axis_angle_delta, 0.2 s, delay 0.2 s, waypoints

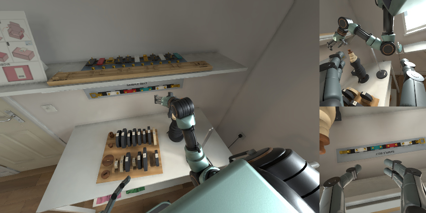R 564 -272 524, 89 -11 -45, 18 98 11, 52, tips 0 -35 146, 12 34 147, -12 34 147. L 194 15 442, 15 -99 5, -90 -16 -40, 126, tips 0 75 145, 12 -74 147, -12 -74 147. Base. Head -26 43. Camera 124 -38 917, 66 -32 -68, -44 -90 0

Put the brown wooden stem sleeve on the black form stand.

right position: 0.1 0.2 0.0; rotation: 0.12 0.75 0.65 0.8; gripper: 5.2; thumb: 0.0 0.0 0.0; index: 0.0 0.0 0.0; middle: 0.0 0.0 0.0
left position: 0.1 0.1 0.0; rotation: -0.31 -0.72 -0.62 0.6
base: 2.2 6.4 3.9
